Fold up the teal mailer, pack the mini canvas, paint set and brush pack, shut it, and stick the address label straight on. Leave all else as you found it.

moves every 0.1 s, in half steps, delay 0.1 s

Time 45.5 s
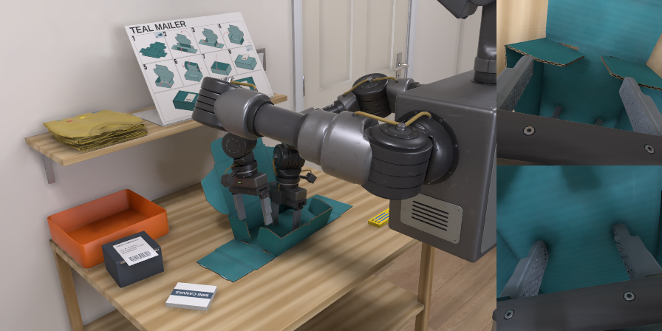C521 R518672570491599492571500429070e580579578 L498652544514598486430520569091e484559498

L507522491489498489497
L505522491490498491493
L504520494493500492500
L504518494493500492500
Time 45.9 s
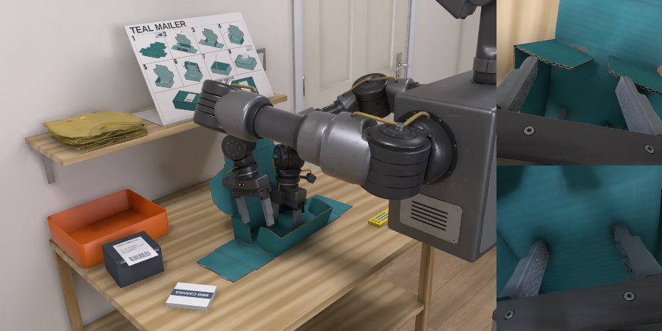C521 R518672570492599492571500429070e580579578 L500653542518597482430525567083e484561499

hold
hold
hold
L494518502504500505500
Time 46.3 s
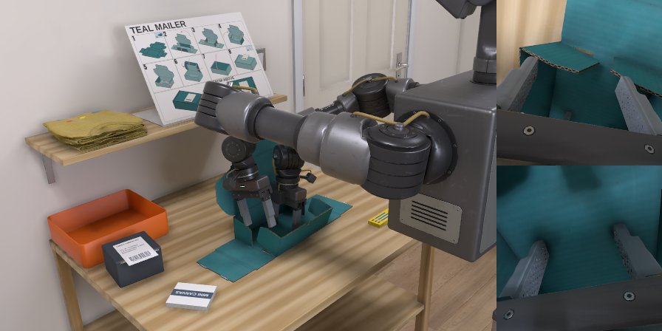C521 R518672570491599492571500429070e580579578 L501654541520596480431528566083e485562499

L494522502511502511497
L494524502517502515500
L493524505517500515489
L491520506511500511500
